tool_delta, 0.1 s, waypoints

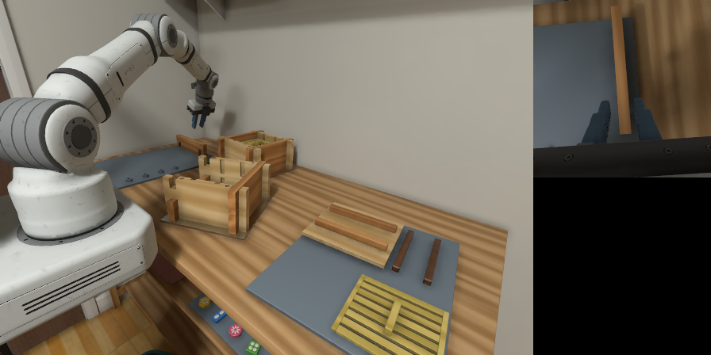R -304 263 1203, -32 90 30, 69 0 72, 28. Base. Camera 413, 1 39 92, 100 -2 0

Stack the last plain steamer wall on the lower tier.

R528501538
